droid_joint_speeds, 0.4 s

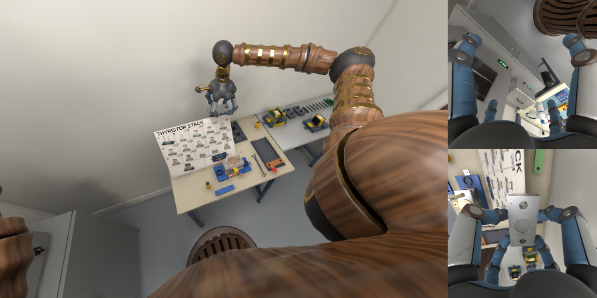R joints 52 93 -91 108 87 -84 106, 693 -251 321, 12 0 -99, 65 -76 8, 72, tips 0 -47 178, 46 4 178, 4 45 177, -45 -4 177. L joints 7 110 59 143 -126 -91 -66, 127 526 514, 0 0 -100, 0 -100 0, 195, tips 0 110 179, 110 0 179, 0 -110 179, -110 0 179. Torso joints 476. Base. Head -22 55. Camera 104 -28 849, 53 -22 -82, -38 -93 0

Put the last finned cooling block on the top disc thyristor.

[0.31, -0.05, -0.08, 0.66, -0.12, 0.03, 0.27, 0.71, 0.000, 0.000, 0.000, 0.000, 0.000, 0.000, -0.005, 0.000, 0.000, 0.000, 0.003, 0.000, 0.00, 0.00, 0.00, 0.00, 0.01, 0.00, 0.00, 0.00, 0.000, 0.000, 0.000, 0.000, 0.000, 0.000, 0.000, 0.000, 0.000, 0.000, 0.000, 0.000, 0.003, 0.000, 0.000, 0.000, 0.00, 0.00]
